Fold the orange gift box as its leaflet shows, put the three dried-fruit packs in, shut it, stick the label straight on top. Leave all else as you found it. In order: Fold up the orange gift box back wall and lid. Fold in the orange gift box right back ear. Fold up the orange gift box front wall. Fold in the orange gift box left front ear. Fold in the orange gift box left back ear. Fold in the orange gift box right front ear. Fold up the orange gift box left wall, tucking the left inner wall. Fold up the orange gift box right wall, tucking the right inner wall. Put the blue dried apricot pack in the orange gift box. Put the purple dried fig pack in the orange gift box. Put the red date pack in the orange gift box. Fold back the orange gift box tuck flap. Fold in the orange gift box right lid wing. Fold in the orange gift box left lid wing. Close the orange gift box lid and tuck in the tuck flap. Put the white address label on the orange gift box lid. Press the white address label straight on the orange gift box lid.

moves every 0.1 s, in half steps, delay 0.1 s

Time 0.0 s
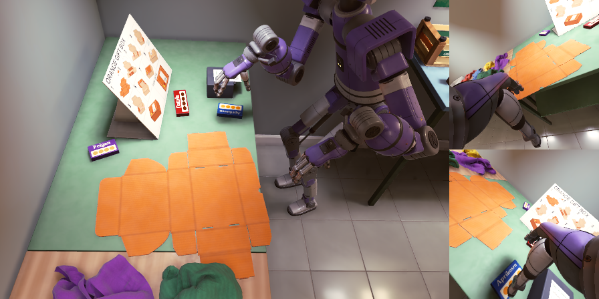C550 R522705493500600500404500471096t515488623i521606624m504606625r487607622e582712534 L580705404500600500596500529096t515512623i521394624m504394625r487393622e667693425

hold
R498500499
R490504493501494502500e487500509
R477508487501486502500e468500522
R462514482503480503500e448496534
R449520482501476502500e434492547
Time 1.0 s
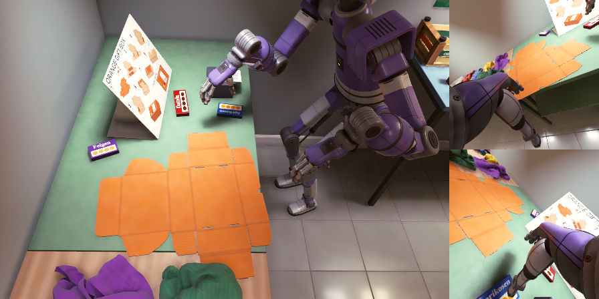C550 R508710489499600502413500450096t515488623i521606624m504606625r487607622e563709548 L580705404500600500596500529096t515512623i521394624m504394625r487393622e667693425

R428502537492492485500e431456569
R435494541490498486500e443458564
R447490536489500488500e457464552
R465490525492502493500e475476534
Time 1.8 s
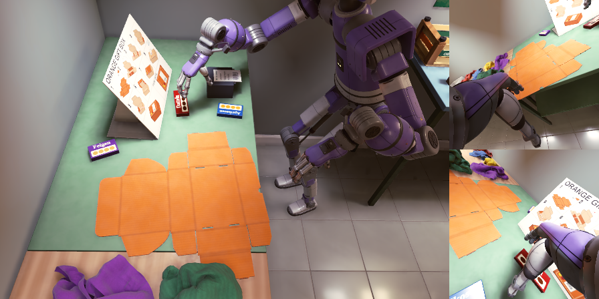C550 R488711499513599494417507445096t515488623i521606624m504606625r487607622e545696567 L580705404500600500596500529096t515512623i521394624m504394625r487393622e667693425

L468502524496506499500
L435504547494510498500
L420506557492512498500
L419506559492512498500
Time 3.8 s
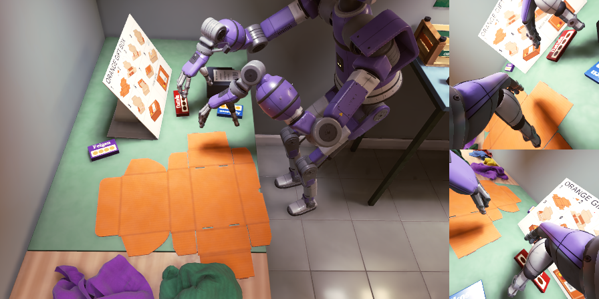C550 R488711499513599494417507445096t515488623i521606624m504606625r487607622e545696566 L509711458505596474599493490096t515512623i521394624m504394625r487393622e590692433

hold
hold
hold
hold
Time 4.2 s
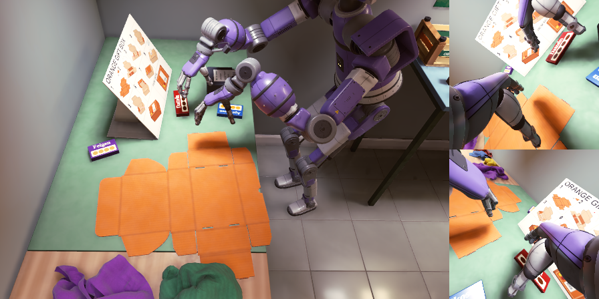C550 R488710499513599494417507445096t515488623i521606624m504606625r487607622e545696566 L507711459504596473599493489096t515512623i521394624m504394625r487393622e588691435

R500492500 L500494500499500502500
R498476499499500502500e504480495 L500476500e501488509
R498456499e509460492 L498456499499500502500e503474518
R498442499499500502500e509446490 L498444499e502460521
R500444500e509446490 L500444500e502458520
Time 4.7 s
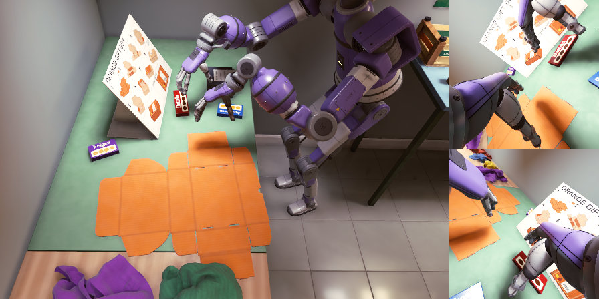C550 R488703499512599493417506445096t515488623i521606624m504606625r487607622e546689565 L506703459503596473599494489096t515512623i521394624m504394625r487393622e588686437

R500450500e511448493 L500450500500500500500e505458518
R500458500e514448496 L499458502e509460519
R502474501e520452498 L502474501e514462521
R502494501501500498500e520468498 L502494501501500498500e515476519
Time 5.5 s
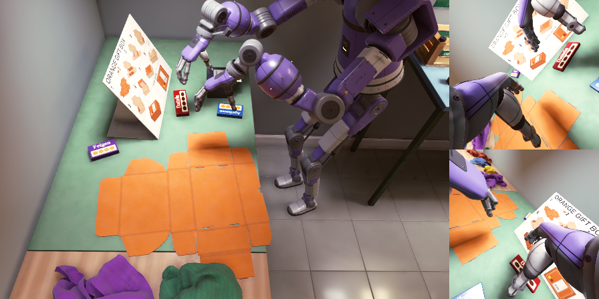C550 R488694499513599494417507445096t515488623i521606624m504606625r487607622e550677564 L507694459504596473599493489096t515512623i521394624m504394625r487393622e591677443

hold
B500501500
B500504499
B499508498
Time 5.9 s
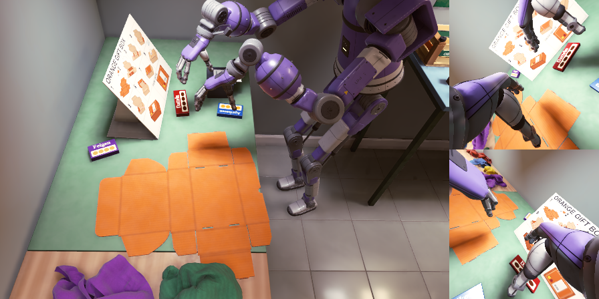C550 R489694499512599493417507445096t515488623i521606624m504606625r487607622e550677563 L507694459504596473599493489096t515512623i521394624m504394625r487393622e591677443

B499512496
B499516495
B499520494
B499523494
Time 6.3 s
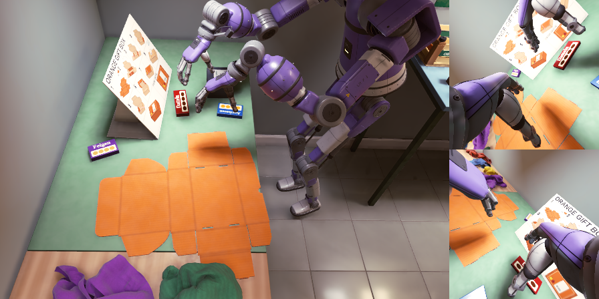C550 R490694497512599493416507446096t515488623i521606624m504606625r487607622e552677560 L508694456504596473599493488096t515512623i521394624m504394625r487393622e592677439

B499526493
B498529492
B498531491
B498533490
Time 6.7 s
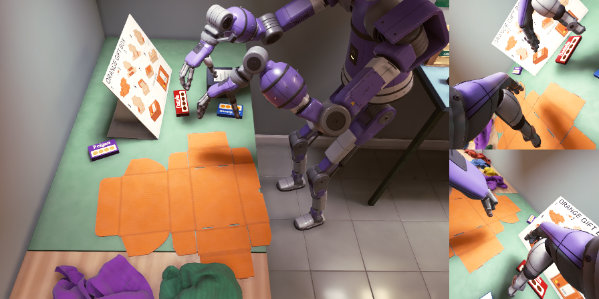C550 R493694489512599493415507447096t515488623i521606624m504606625r487607622e556677552 L510694449503596473599493486096t515512623i521394624m504394625r487393622e593677430

B498536490
B498537490
B498538489
B498539488
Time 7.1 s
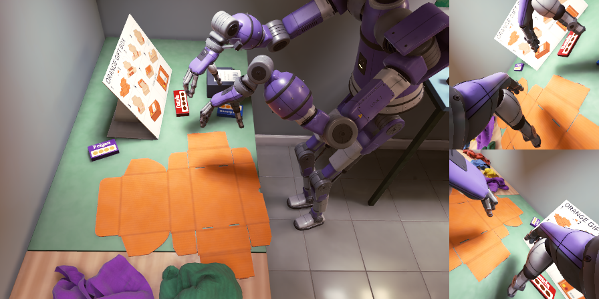C550 R497694478512599493413507450096t515488623i521606624m504606625r487607622e563677537 L513694437502596473598493483096t515512623i521394624m504394625r487393622e596677414

B498539488
B498540489
B498539489
B498539489
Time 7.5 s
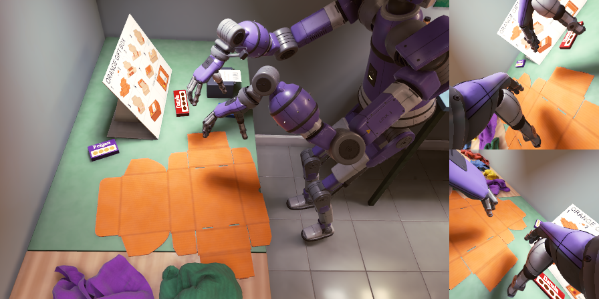C550 R501694469512599492412507453096t515488623i521606624m504606625r487607622e568677527 L515694427501596473598493480096t515512623i521394624m504394625r487393622e597677403

B498537489
B498536490
B498535490
B498533491
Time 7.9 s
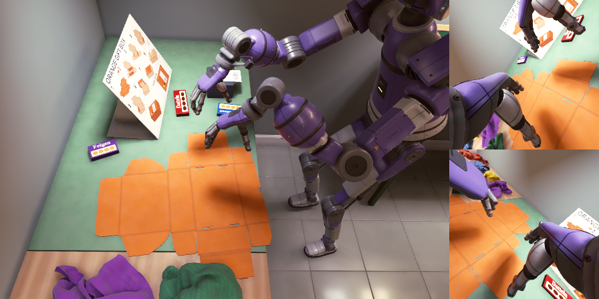C550 R504694458511599492411507456096t515488623i521606624m504606625r487607622e573677514 L517694416500596473597493477096t515512623i521394624m504394625r487393622e599677389

B498529492
B498527492
B498524493
B499521494
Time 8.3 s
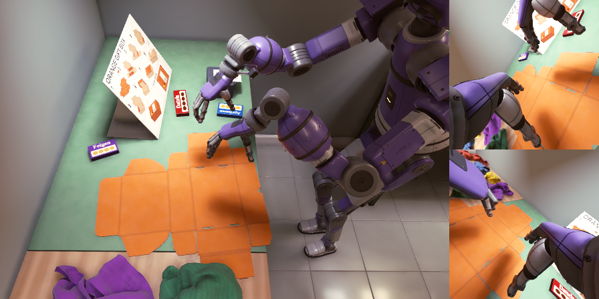C550 R507694448511599492409507458096t515488623i521606624m504606625r487607622e578677501 L519694406500596473596493474096t515512623i521394624m504394625r487393622e600677376

B499517495
B499514496
B499510497
B500506498
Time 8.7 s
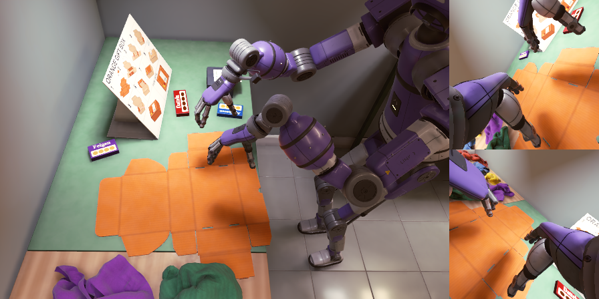C550 R508694444511599492409507460096t515488623i521606624m504606625r487607622e579677497 L519694401499596473596493473096t515512623i521394624m504394625r487393622e600677371

hold
hold
hold
hold
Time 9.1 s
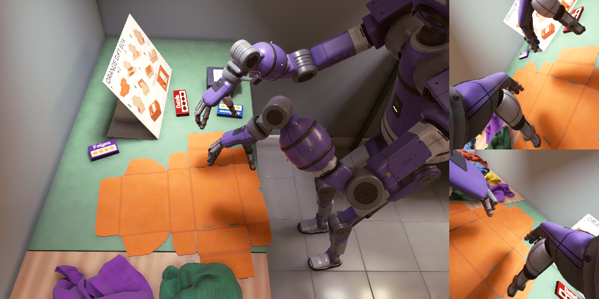C550 R508694443511599491409507460096t515488623i521606624m504606625r487607622e580677496 L519694400499596473596493472096t515512623i521394624m504394625r487393622e600677370

hold
hold
hold
R500544500e506508523 L500544500
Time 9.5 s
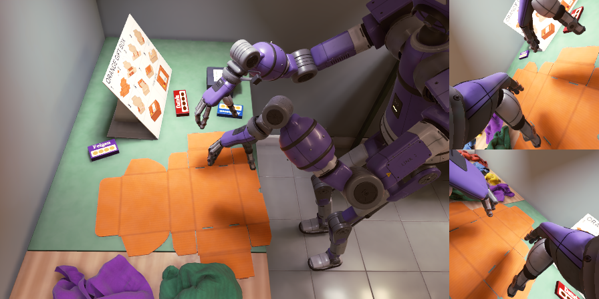C550 R508694443511599491409507460096t515488623i521606624m504606625r487607622e580677496 L519694400499596473596493472096t515512623i521394624m504394625r487393622e600677370

R500588500e511514539 L500590500
R501614502e520524531 L502614501
R501610502 L500608500
R502610501 L500610500
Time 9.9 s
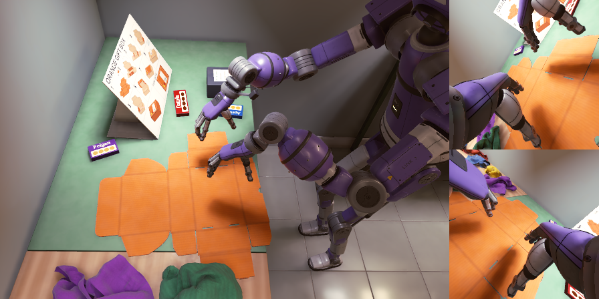C550 R508714443511599492409507460096t515488623i521606624m504606625r487607622e583681501 L519714400500596473596493472096t515512623i521394624m504394625r487393622e606684371

R502604499 L500604500500502500500
R500586500 L502586501
R499564502 L500562500
R500544500 L500544500
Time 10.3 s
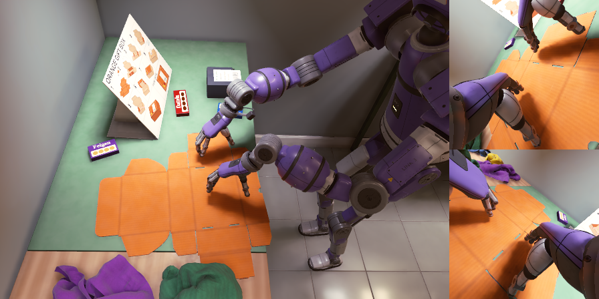C550 R508731443511599492409507460096t515488623i521606624m504606625r487607622e587685499 L520731400500596473596492472096t515512623i521394624m504394625r487393622e609688373

R502530501 L500530500
R500516500 L502516501
hold
hold
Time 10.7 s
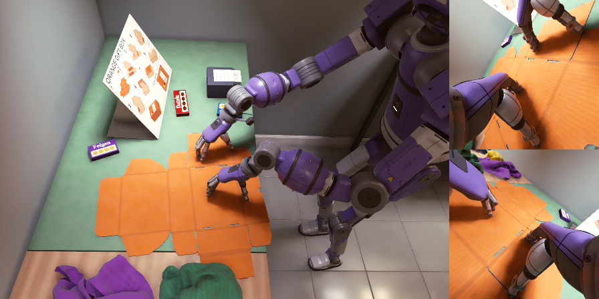C550 R508736443510599491409506460096t515488623i521606624m504605625r487607622e588686498 L520737400499596473596493472096t515512623i521394624m504394625r487393622e611689375

hold
hold
R542508506501504496500m500502501 L534504500500514500500
R584508513501506496500 L567504500500528500500
R601506518501508496500m500497501 L581504502501532498500i501502501
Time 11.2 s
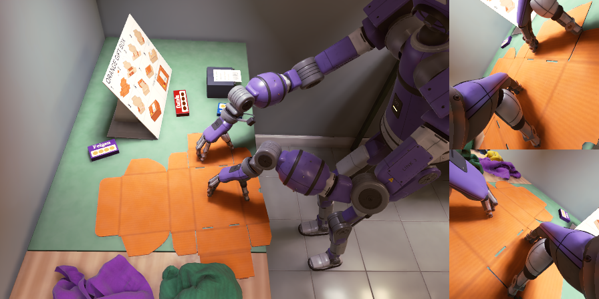C550 R511736443510599491408505461096t515488623i521606624m504610624r487607622e590688500 L522737400498596473595493468096t515512623i520393624m504393625r487393622e613690373

R597506523501508496500m500493502 L577504507501534498500
R586506528502508494500m500492502 L567504512501534498500
R579506530502508494500m500492502 L560502516501534498500i502503501
R573506535502508494500m500491502e549514546 L550502520499534498500m501501500
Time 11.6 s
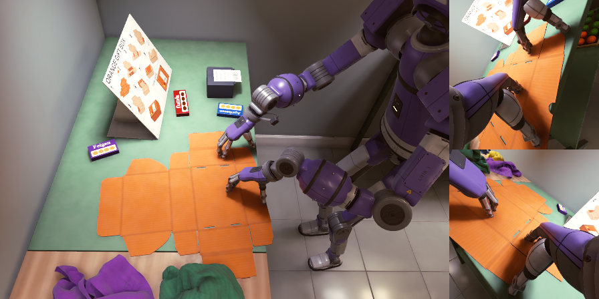C550 R532736448509599490406505467096t515488623i521606624m504612625r487607622e607698512 L538737402490596475583494445096t515512623i520393624m504393625r487393622e627691360

R566506539502508494500m500490502 L541502525499536498500i502503501
R550506540502506494500m499490501 L527504529499536496500
R538506539502506494500m499490501 L517504528501532498500
R523506528m498492501 L509504519501522498500i503502501
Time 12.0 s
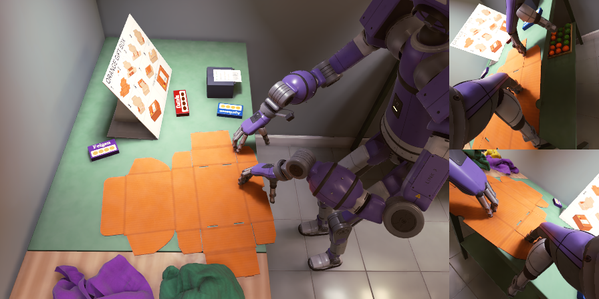C550 R543736454508599490405505471096t515488623i521606624m505608625r487607622e615699519 L545737406485596477569494428096t515512623i520394624m505394625r487393622e628689357

R510506514501504496500
Rm498493501 Lm499500500
Li503501500
R498502501 L498500499499498498500
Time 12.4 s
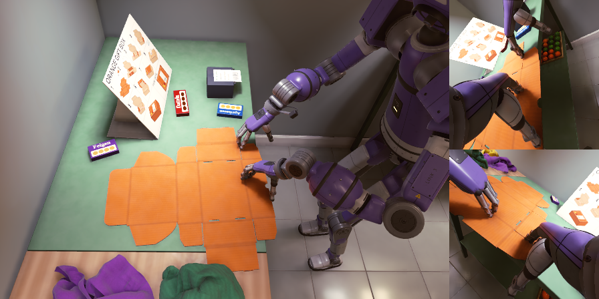C550 R545736457508599489404505473096t515488623i521606624m505607625r487607622e618699522 L546737409483596480562494422096t515512623i521395625m504394625r487393622e628689356

R476486497501498496500m498493502 L488486498499490498500i503500500
R449472489501494496500 L475472499499480498500
R418472479501492498500m499500501 L459472498498472499500i499499500
R404486473501492498500m501505499 L451488496498464499500i498499500
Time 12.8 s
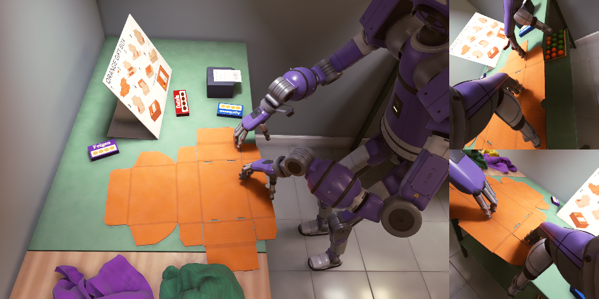C550 R540734456510599490405506471096t515488623i521606624m503600626r487607622e612698520 L544734409486597478567494426096t515512623i524395624m504394625r487393622e626689358

R398494471500490500500m501506499 L449496495500460500500
R408496474499490502500 L449496495500460500500i499500500
R438498483 L451496496499462502500
R467500492 L451498496499464502500
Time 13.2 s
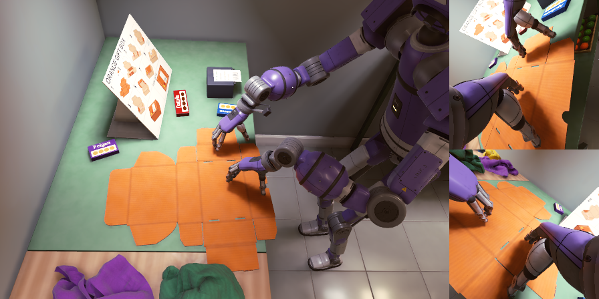C550 R521732451511599491407507464096t515488623i521606624m504605626r487607622e597692510 L534732407493597475585493447096t515512623i522394624m504394625r487393622e619691366

R490508499 L463508497498472499500
R498514499 L473514498498480499500
R500524500 L490524499
R500526500 L496526499499498502500
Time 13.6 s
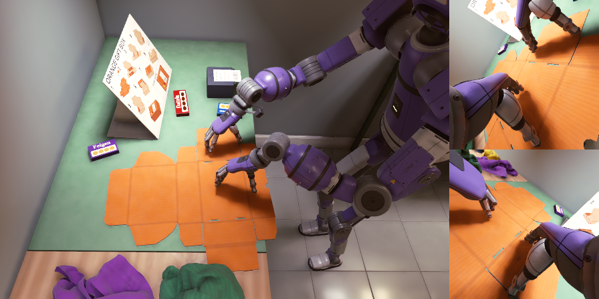C550 R516733450511599491407507464096t515488623i521606624m504606626r487607622e594690507 L526733407499596473594492467096t515512623i521394624m504394625r487393622e613691374

R502520501 L501518498
hold
Rm500502500
L500502500
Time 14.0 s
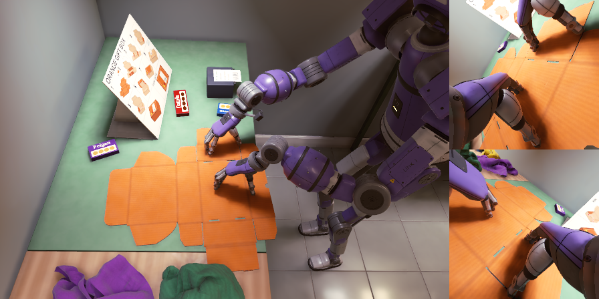C550 R516736450509599490407505464096t515488623i521606624m504606625r487607622e595691507 L525736407498596473594493468096t515512623i521394624m504394625r487393622e614692375

hold
L500502500
Rm501502500 L500504500i500501500
hold
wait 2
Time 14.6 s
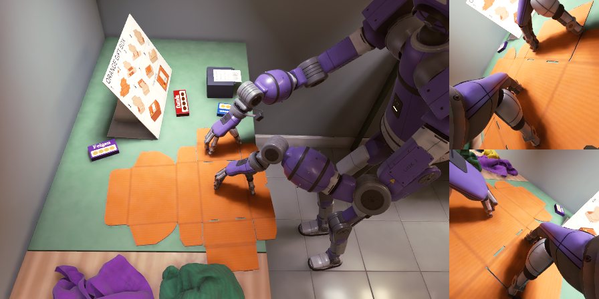C550 R516736450509599490407505464096t515488623i521606624m504606625r487607622e595691507 L525737407497596473594493468096t515512623i521393624m504394625r487393622e614692375

R541508504501502496500 L532504497501514498500i500502501e524500468
R581508510501504496500m500502500 L566506495501530498500
R598508513501506496500 L578504497501540498500
R593506518501506496500m500495501 L573504501499540498500i501504502m501501501
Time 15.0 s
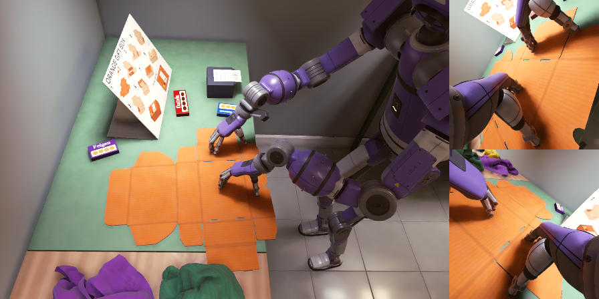C550 R523736451509599490406505465096t515488623i521606624m504612624r487607622e600694510 L531737406495596474591494458096t515512623i520392623m503393625r487393622e619692369

R579506522502506494500m500494502 L559504505499540498500i501505502
R570506525502508494500m500493502 L547504510501540498500i502505502
R556506528501508496500m500492502 L533504514501540496500m501502500
R544506528501506496500m499491502 L523504515499538496500m502502500
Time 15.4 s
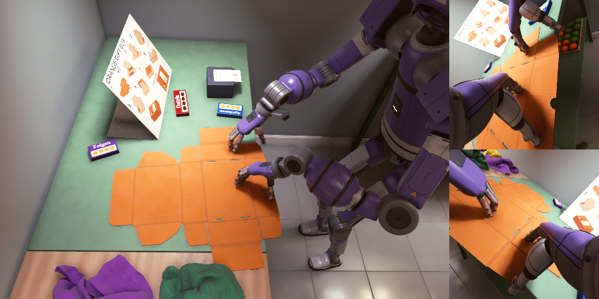C550 R541736455508599490405505471096t515488623i521606624m505611624r487607622e616699519 L544737407486596477573494432096t515512623i520395624m503393625r487393622e628689357

R525506520m499491502 L511504512499526498500i503502501
R510506509502502494500
Rm499492502 Li504500500
R503508503 Lm499499500
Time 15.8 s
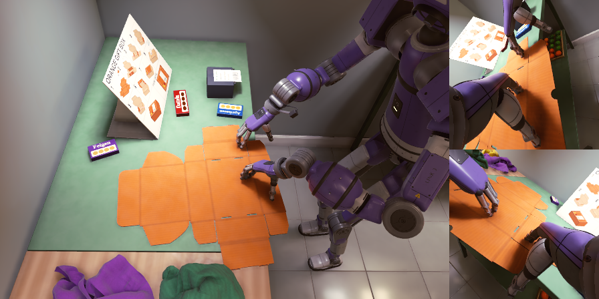C550 R545736458508599490404505473096t515488623i521606624m505608625r487607622e618700522 L546737409483596479563494422096t515512623i519396625m505395625r487393622e627688356

R499504502m498492502 L501502502499500496500i504499500
R478490497501496496500 L497486503499492498500i504498499
R449474491501492496500m498492501 L489472503499482498500i504497499
R419474484501486498500m499499500 L478474504500472500500
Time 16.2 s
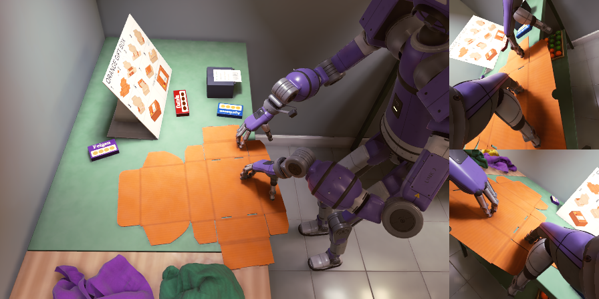C550 R544735458509599490404506472096t515488623i521606624m504603626r487607622e616699521 L546736409484596479565494424096t515512623i522397625m504394625r487393622e627688356

R406486478501484498500m501505499 L472488504500464500500i499496499
R418494481500486500500m501506499 L472498504498462499500i498497499
R443496487498490499500 L472498502500462500500
R472498496500494500500 L472496502500462500500
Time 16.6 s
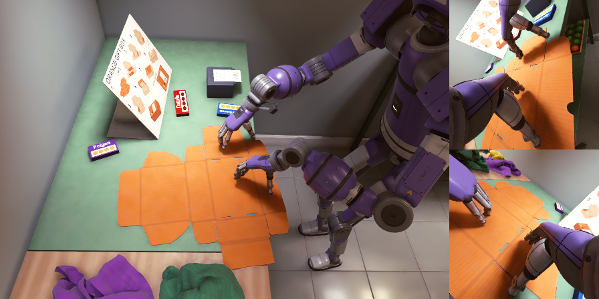C550 R526732454511599492408507462096t515488623i521606624m504604626r487607622e601694514 L541732410490596475581493441096t515512623i523395625m504394625r487393622e623691362

R490500497 L474498503500462500500
R500504500 L476500503500466500500
R500508500 L480506502498472499500
R500514500 L487512500498484501500
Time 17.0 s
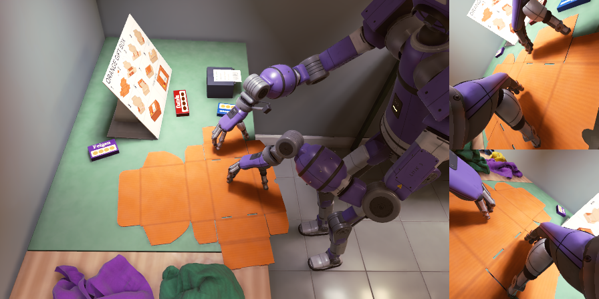C550 R523732453512599492409507459096t515488623i521606624m504606626r487607622e598692512 L535732410498597474594493466096t515512623i522395624m504394625r487393622e619693371

R502520501 L496518501
R502520501 L500522500500500500500
R500520500 L502520501
R500514500 L500514500
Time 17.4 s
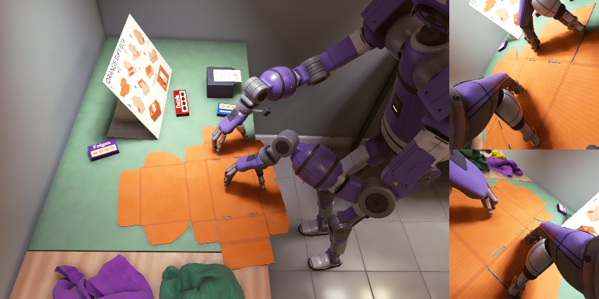C550 R523735453511599492409507459096t515488623i521606624m504606626r487607622e599693512 L534736410500596473596493473096t515512623i522395624m504394625r487393622e619694374

hold
Rm500502500 L500504500
Rm500502500 Li500499500
R504508501 L502504499501502498500
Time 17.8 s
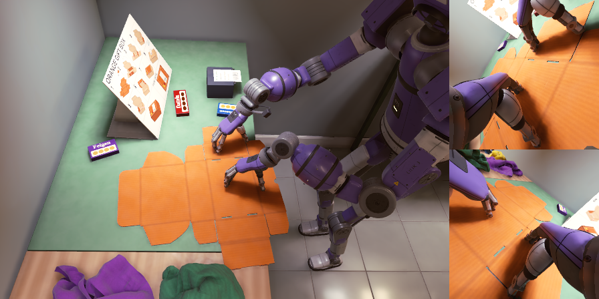C550 R523736453510599492409506460096t515488623i521606624m504605625r487607622e599693512 L534737411499596473596494472096t515512623i521395624m504394625r487393622e619695374

R524508503501504498500e514506515 L518504495501514498500
R548508506501506496500m500502500 L534504492499526498500
R559506505499508496500 L542504492498534499500
R558506507501508496500m500495502 L542504494501536498500
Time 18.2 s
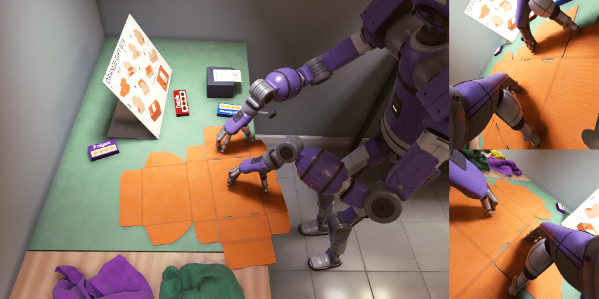C550 R529736454509599491408505462096t515488623i521606624m504612624r487607622e603695515 L538737409495596473592494461096t515512623i520393624m504393625r487393622e622694370

R553506510501508496500m501494502 L535502496501534498500
R551506511501508496500m500493502 L530502497499534498500i502501501
R546506514501508496500m500492502 L523502499499534498500
R542506515501508496500m500491502 L517502499501536498500i502502501m501501500
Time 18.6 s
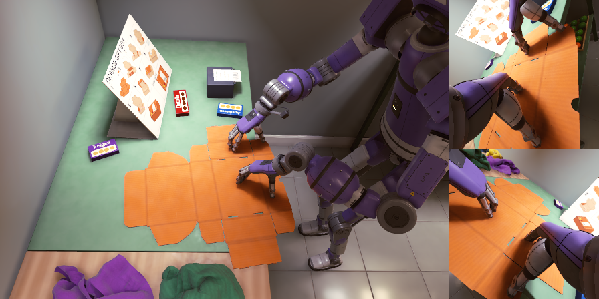C550 R540736456508599490405505468096t515488623i521606624m504611624r487607622e613698520 L545737409488596475578494437096t515512623i520393624m504393625r487393622e628691360

R535506515501508496500m500491502 L510504501501536498500
R529506513502508494500m500491502 L505502504501532498500i502503501m501501500
R518506510502506494500m499491502 L503502503501520498500
L502502501499508498500
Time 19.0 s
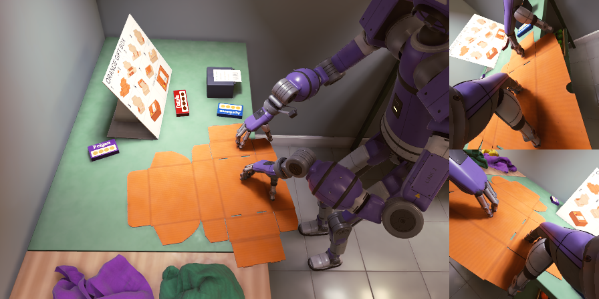C550 R545736458508599490404505473096t515488623i521606624m505608625r487607622e618700522 L546737409483596479563494423096t515512623i520394624m505394625r487393622e627688355

Li503502501
Li503502501m499500500
R499506504m498492501 L498502501
R474494511503502497500 L482488497501490498500
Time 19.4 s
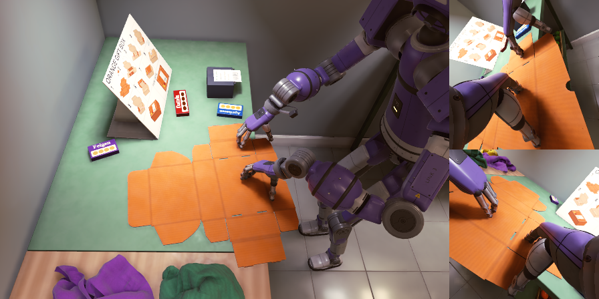C550 R545736458508599490404505473096t515488623i521606624m505607625r487607622e618700522 L546737409483596479562494422096t515512623i521394624m504394625r487393622e627687355

R444482520507504498500 L466476494499480498500
R417482527508506500500m499500500 L459476492498476499500
R403490529510508501500m501505499 L465488491500478500500i498499499
R399496530512508502500m501506499 L479496494i498498499
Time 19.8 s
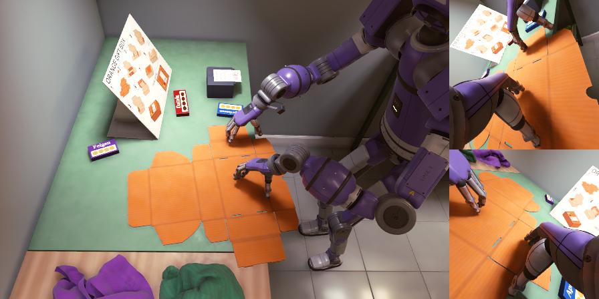C550 R530733463509600495403507477096t515488623i521606624m503601626r487607622e607696519 L539733407488596477573493432096t515512623i523396625m504394625r487393622e622688359

R401498529511506503500m501505499
R428504522508504502500 L500506500
R456510514506504502500 L502514501
R481516507 L502520501
